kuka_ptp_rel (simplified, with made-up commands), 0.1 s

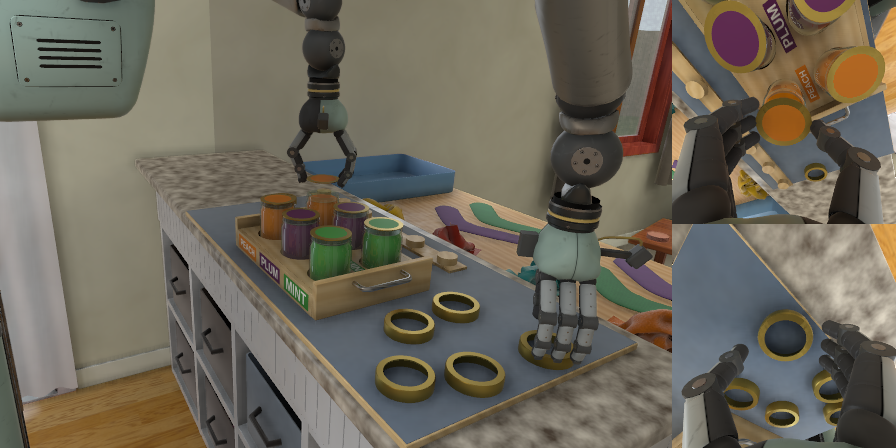R joints 96 50 -125 83 -60 8 -105, 554 -399 52, 0 1 -100, -66 -75 0, 85, tips 0 -52 145, 23 51 146, 0 51 147, -23 50 147. L joints 103 23 -112 106 -69 6 136, 492 83 155, 2 -2 -100, -81 59 -3, 62, tips 0 40 145, 23 -36 147, 0 -39 147, -23 -36 146. Torso joints 839. Camera -21 -736 399, 52 78 -34, 84 -54 4

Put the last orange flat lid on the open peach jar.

R: GRIP(86.4)
L: PTP_REL {A1 -0.31, A2 -0.06, A3 -0.11, A4 -0.07, A5 0.16, A6 -0.31, A7 -0.02}
L: GRIP(46.9)
